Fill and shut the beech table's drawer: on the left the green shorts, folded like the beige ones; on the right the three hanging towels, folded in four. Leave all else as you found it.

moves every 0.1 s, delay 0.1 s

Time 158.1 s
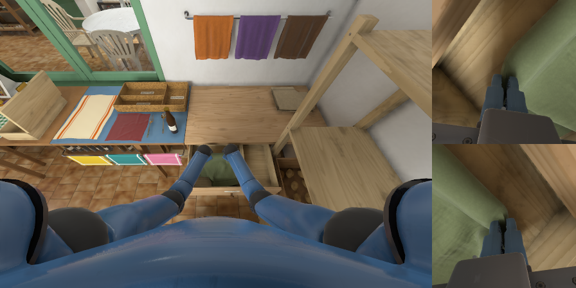C558 R523727369502593537553468578008e545646276 L485727368500593537553532421008e459646276 E500558

R500515508501500498500 L500515508501499502500
R501515507 L500515506
R500513505501501499500 L500513505501500501500
R500510503 L499510503
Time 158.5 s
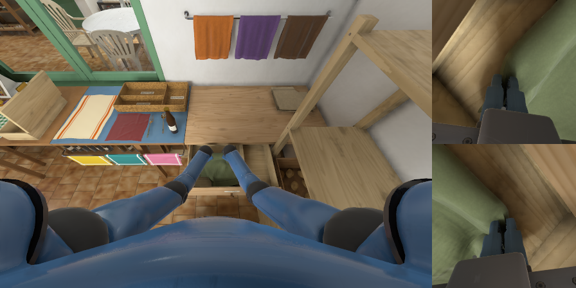C558 R523735373504592538553466578008e542642284 L486735372498592538553533422008e462642284 E500558

R500507502 L499507501
R501503501 L499503501
R501501499
hold
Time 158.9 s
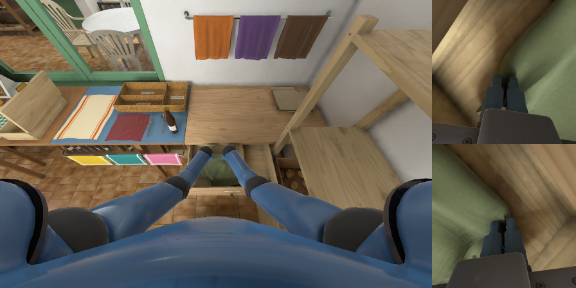C558 R523737374504592539553465577008e541640288 L486737374498592539552534422008e463640288 E500558

hold
R500500500501500499527 L499501499501499501527
R501500502503500499500 L499501501503499500500
R501500504506500500540 L499500503505500500540
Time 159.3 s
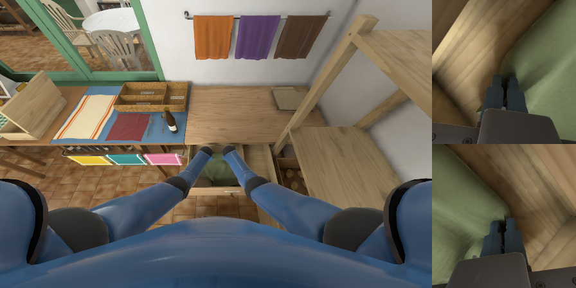C558 R523737375504592539553465577008e541640287 L486737374497592540553535422008e463640288 E500558

R501499505508500500540 L499499504507500500540
R500497506508500500540 L500497505508500500536
R499496504506500500532 L501497503507500500500
R499498501504500500500 L501498500
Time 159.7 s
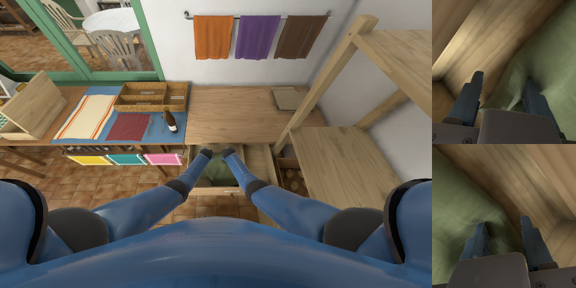C558 R523737377504587548553457573042e542642285 L485737376498588548553542426052e462641285 E500558

R500500500 L500500499501500500500
hold
hold
hold
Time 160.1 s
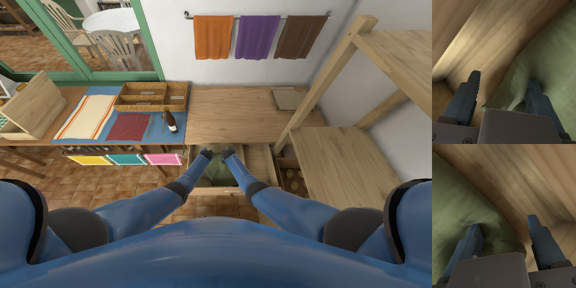C558 R523736377504586551553454571060e542642283 L485736376498586551553545428060e462642284 E500558

hold
R500495497 L501496497
R500490494 L501490494
R499483491500500501500 L501483491500501499500
R500476488 L500476488501501498500
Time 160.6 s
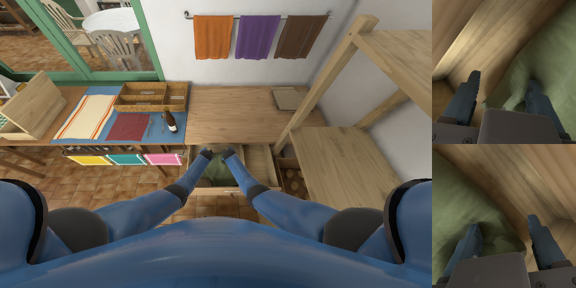C558 R523734375504586551553455571060e543644279 L486734374497586551553545428060e461644280 E500558

R502471484501502503500 L497471485501498497500
R503469481502505505500 L494468484501495496500
R506468480502506505500 L492468484502493495500
R508468480502507505500 L490468484502493495500
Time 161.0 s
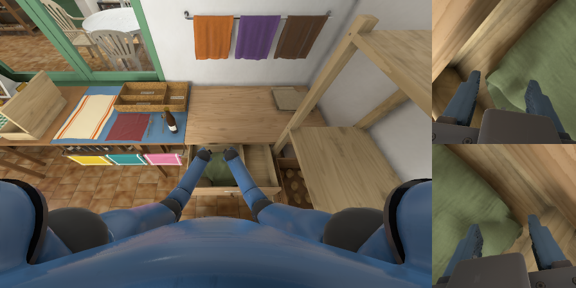C558 R524722369502585552558456569060e547649266 L484722369500585552557543430060e456649267 E500558

R510469481502507505500 L488469485502493495500
R511470483502507505500 L488469486502493495500
R513471488502508505500 L488470488502492494500
R514472492503508506500 L487472490503492494500
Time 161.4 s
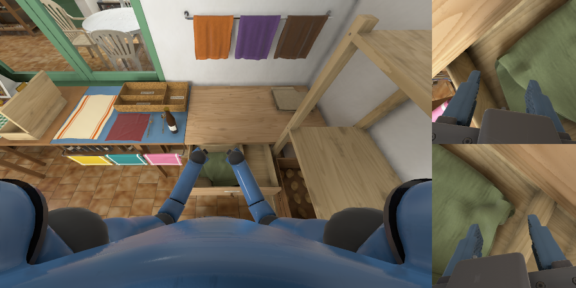C558 R527710361501584554566458562060e552652253 L480710363501584554566540436060e451651255 E500558

R515472494503509507500 L486474492503491493500
R516473495503510507500 L486474493503490493500
R516474495503510507500 L485474494503490493500
R516475495503510507500 L484474494503490493500
